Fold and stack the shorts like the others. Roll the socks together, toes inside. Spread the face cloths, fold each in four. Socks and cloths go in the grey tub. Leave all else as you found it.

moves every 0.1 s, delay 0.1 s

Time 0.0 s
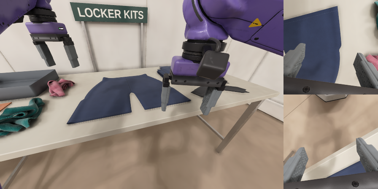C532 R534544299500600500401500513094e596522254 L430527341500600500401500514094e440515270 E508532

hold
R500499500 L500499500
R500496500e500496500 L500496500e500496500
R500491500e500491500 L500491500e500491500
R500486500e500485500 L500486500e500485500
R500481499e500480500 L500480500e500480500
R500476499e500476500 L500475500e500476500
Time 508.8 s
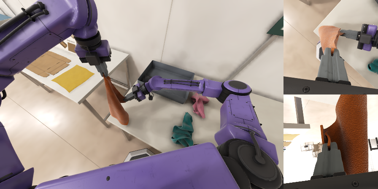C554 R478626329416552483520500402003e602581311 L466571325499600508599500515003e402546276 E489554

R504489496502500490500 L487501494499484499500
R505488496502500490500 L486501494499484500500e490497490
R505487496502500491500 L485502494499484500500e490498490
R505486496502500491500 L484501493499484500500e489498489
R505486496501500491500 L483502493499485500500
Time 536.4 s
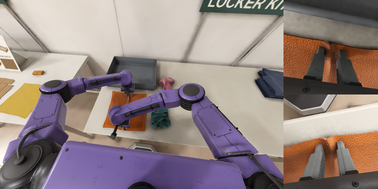C557 R476666291500600500401500510026e555584301 L480666353500600500599500490026e413587308 E507557

hold
hold
hold
R501502501500500500496 L499502500500500500495
hold
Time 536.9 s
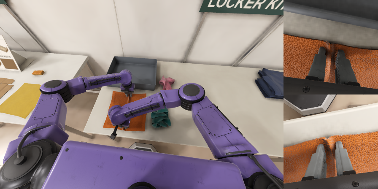C557 R476666291500600500401500510018e555584301 L480666353500600500599500489017e414587308 E507557

hold
hold
R500502501500500499495 L500502500500499501496
hold
R500502500500500499496 L500502500500500500496
R500502500500500500500
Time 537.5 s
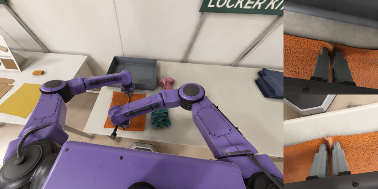C557 R476666291500600500401500510008e555584300 L480666353500600500600500490009e414587308 E507557

hold
hold
hold
R501502500500500500497 L499502500500500501497
hold
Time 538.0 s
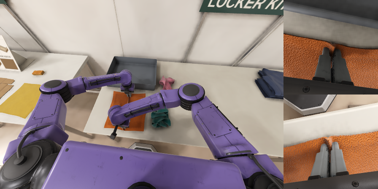C557 R476666291500600500401500510005e555584300 L480666353500600500599500490005e414587308 E507557

hold
hold
hold
R500502501500500500490 L500502500499500500490
hold
hold
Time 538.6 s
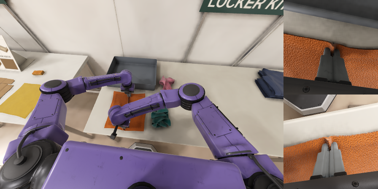C557 R476666291500600500401500510004e555584301 L480666353500600500599500490004e414587308 E507557

hold
hold
R501499500 L499500500
R501496500 L499496500
R500490501 L499491500
R500484500e501494501 L500485500
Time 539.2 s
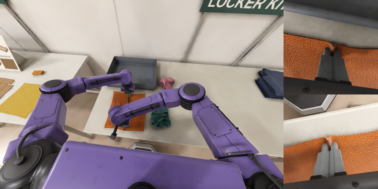C557 R476664291500600500401500510004e555582300 L480664353500600500599500490004e414586307 E507557

R499478500 L500478500500500501500
R498473500500500502500 L499473500501500502500
R493464501500500504500e506482503 L494464501501499504500
R488456501500500505500e503481502 L490456501500499505500
R483449502501500506500e500478502 L485449502500500506500
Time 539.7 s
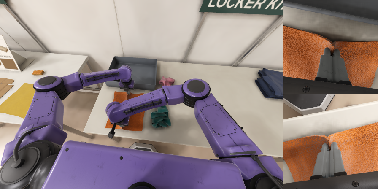C557 R474652291496600500401496511004e557576301 L479652353497600501599503490004e412580308 E507557

R480446502501500506500e498477500 L483445502500500506500e495481499
R478448501501499507500e496478499 L481447501500500507500e492473497
R476450501501499507500e495480499 L480449502501500508500e494470496
R477456502501500508500e495485499 L481455502501500508500e498470498
R481464502501500507500 L483464502500500508500
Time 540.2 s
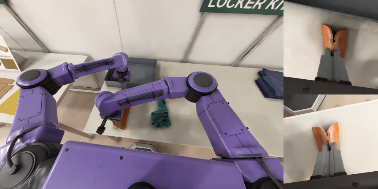C557 R466631292488599502401487510004e555568301 L471632354488599502599512490004e409569306 E507557

R487477502 L489476501500500506500
R493489501500500503500 L494488501
hold
hold
R501500500500500501500
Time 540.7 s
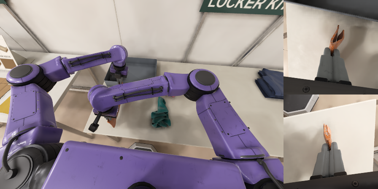C557 R462626292483599502402483510004e555566301 L468626354483599502598517490004e408566306 E507557

hold
hold
hold
hold
hold
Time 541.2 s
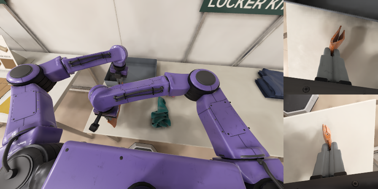C557 R462626292483599502402483510004e555566301 L468626354483599502598517490004e408566306 E507557

hold
hold
L500500500500500501500
hold
hold
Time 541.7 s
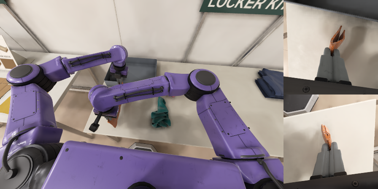C557 R462626292483599502402483510004e555566301 L468626354483598502598517490004e409566306 E507557

hold
hold
hold
hold
hold
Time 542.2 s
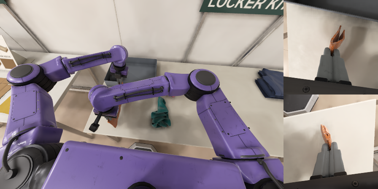C557 R462626292483599502402483510004e555566301 L468626354483598502598518490004e409565306 E507557

hold
hold
hold
hold
hold
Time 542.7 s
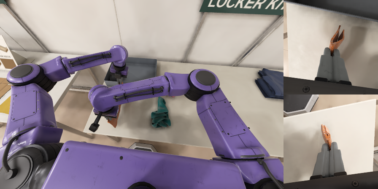C557 R462626292483599502402483510004e555566301 L468626354483598502598518490004e409565306 E507557

hold
R501503500500500503500 L502503499500500502500
R503507499501500504500 L504506499500500504500
R507511499501500506500 L507511499501500506500
R510514499501500506500e519515503 L510514499501500506500
R513516498500500507500 L513517499501500506500
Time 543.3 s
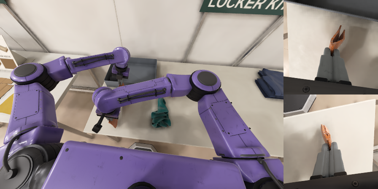C557 R464629292478598503403478510004e559569302 L470629354478597502597522490004e412566308 E507557

R515518498500500507500 L515518498501500507500
R518520498500500507500 L518519498501500507500
R521521498501500508500e533522499 L522521498501500508500
R525523497501500508500 L525523497501500508500
R528524497501500508500 L527524497501500508500
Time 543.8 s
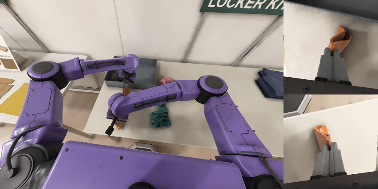C557 R472637292468595503406468510004e572577302 L478637353468595503594532490004e423567313 E507557

R528525497501500507500 L528525497501500507500e537514510
R527525497501500506500 L528525497501500506500
R527526496500500505500e535524488 L527526497501500505500
R527527497500500504500 L526526497501500504500
R527527496500500504500 L526526496501500503500
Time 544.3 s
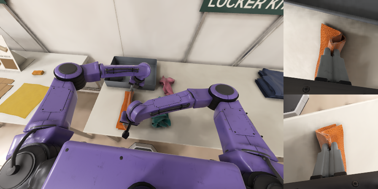C557 R484648290460592504409460510004e587586298 L490649352460591503591540491004e438573316 E507557

R526526497 L526525496501500503500
R526525496 L526525496
R526524497500500501500 L526524497
R525523497e526513484 L525523497e527519496
R524521498 L524521498
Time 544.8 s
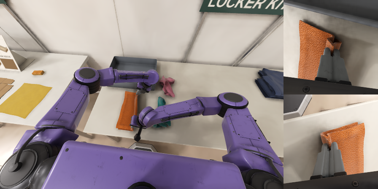C557 R494658289458591504410458510004e599591292 L500658351458590504590543491004e451580316 E507557

R520518497 L521518498
R516514498 L516514498
R510509498 L510508498
hold
R501501500 L501501500
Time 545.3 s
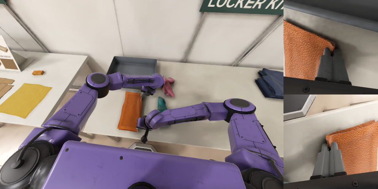C557 R500663288458591504410458510004e604594288 L506663350458591504590542491004e458584314 E507557

hold
hold
hold
R501500500500500500510 L500500500500500500510
R501500500500500500506 L501500500500500500506
R502500500 L502499500
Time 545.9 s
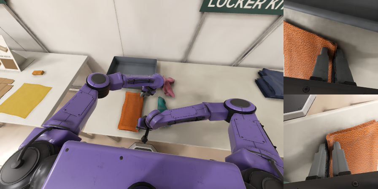C557 R500663289458591504410458510012e605593288 L506663350458591504590542491010e458584314 E507557

R503499500500500500504 L503499500500500500505
R504499500 L504498499
R505498499 L505498499500500500503
R506498499500500499500 L507498499500500498500
R508497498500500497504 L509497499500500497500
